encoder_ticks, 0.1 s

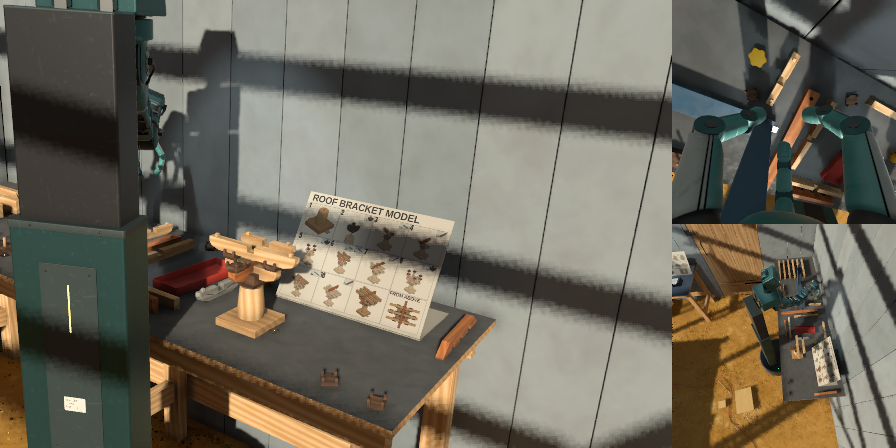R joints -17 49 60 24 -76 134, 652 202 226, 9 -6 -99, -49 -87 1, 50, tips 0 -33 152, 29 17 152, -29 17 153. Torso joints 710. Base. Camera -1252 -631 696, 95 11 -29, 13 -99 7
1860,2603,2728,2316,1183,3578,50,0,-33,152,29,17,152,-29,17,153,710,0,0,2048

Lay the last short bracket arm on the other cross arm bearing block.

1860,2603,2736,2315,1177,3581,50,0,-33,152,29,17,152,-29,17,153,684,0,0,2048
